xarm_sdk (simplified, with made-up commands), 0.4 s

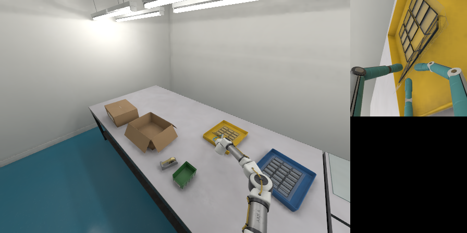R 566 -1010 66, 40 -82 -41, 11 49 -87, 27, tips 0 -20 199, 17 10 200, -18 10 199. Base. Head -45 35. Camera 268 -75 944, 58 -58 -57, -70 -71 0
arm.set_servo_cartesian([566.0, -1010.4, 65.7, -115.5, 16.3, -161.7])
arm.set_gripper_position(134)
arm.move_thumb(0.0, -20.4, 199.2)
arm.move_index(17.2, 9.8, 199.6)
arm.move_middle(-17.6, 10.1, 199.4)
base.move(0.0, 0.0, 0.0)
head.move(-44.8, 34.6)

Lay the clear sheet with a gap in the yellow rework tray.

arm.set_servo_cartesian([569.0, -976.0, 102.2, -115.5, 16.3, -161.7])
arm.set_gripper_position(131)
arm.move_index(17.1, 9.6, 199.7)
arm.move_middle(-17.8, 10.0, 199.4)
base.move(0.3, 0.0, 0.0)
